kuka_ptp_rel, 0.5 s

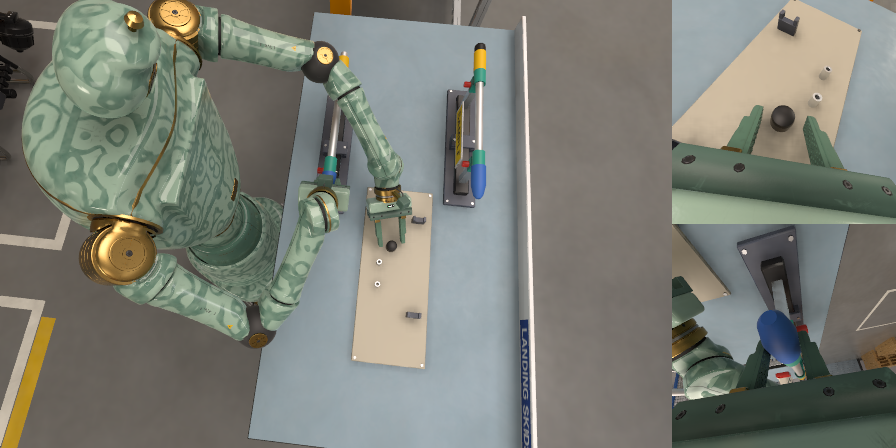R joints 50 22 -48 116 101 -102 14, 395 20 1031, 1 64 -76, -100 1 0, 35. L joints 78 11 -106 59 141 -27 126, 575 -74 898, 20 -76 -62, -96 -27 1, 50. Torso joints 369. Base. Camera 452 -340 1933, -3 27 -96, 99 10 0

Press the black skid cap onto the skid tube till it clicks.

R: PTP_REL {A1 0.05, A2 0.02, A3 0.03, A4 -0.01, A5 0.07, A6 -0.01, A7 0.01}
R: GRIP(0.0)
L: PTP_REL {A1 -2.36, A2 -2.45, A3 2.26, A4 -4.24, A5 -0.92, A6 -1.59, A7 -0.78}
